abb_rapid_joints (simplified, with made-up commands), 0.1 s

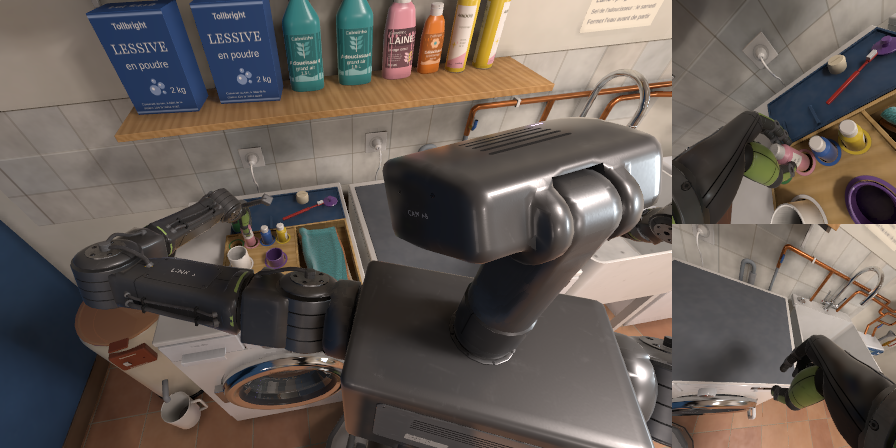R joints 48 78 -38 128 70 -71 50, 426 -285 213, 0 18 -98, 100 1 1, 13, tips 15 27 125, 15 67 126, 6 44 74, -9 40 66, -21 39 60. L joints 57 99 -77 104 58 -43 54, 396 567 100, 1 1 -100, -87 -50 -1, 25, tips 15 -27 124, 23 -65 125, 6 -68 125, -10 -42 56, -22 -42 51. Torso joints 466. Base. Camera -166 101 788, 67 21 -72, 26 -96 -5
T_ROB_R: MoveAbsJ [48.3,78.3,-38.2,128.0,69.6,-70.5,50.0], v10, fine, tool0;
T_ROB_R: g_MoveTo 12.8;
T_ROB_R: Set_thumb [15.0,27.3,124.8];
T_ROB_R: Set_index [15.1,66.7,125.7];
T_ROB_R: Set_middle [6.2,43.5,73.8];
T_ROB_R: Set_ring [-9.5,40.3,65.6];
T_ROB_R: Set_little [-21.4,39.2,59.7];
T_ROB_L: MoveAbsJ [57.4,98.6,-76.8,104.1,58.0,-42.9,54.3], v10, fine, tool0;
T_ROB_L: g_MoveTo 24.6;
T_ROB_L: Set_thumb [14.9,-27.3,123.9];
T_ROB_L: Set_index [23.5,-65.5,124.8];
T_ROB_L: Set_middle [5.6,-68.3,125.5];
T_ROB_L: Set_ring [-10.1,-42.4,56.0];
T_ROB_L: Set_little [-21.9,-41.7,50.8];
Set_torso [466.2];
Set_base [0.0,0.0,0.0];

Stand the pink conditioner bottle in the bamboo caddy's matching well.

T_ROB_R: MoveAbsJ [48.3,78.4,-38.2,128.0,69.6,-70.5,50.0], v10, fine, tool0;
T_ROB_R: g_MoveTo 12.4;
T_ROB_R: Set_thumb [15.1,27.4,124.8];
T_ROB_R: Set_index [14.9,66.3,125.7];
T_ROB_R: Set_middle [5.8,43.1,73.5];
T_ROB_R: Set_ring [-9.5,40.5,65.6];
T_ROB_R: Set_little [-20.8,39.2,59.2];
T_ROB_L: MoveAbsJ [57.3,98.8,-77.2,105.0,55.8,-42.4,56.4], v40, fine, tool0;
T_ROB_L: g_MoveTo 9.8;
T_ROB_L: Set_thumb [14.6,-38.2,121.1];
T_ROB_L: Set_index [22.5,-61.8,123.8];
T_ROB_L: Set_middle [5.5,-61.2,123.2];
T_ROB_L: Set_ring [-10.2,-42.6,55.7];
T_ROB_L: Set_little [-21.4,-41.7,50.7];
Set_base [-0.1,-0.1,0.0];
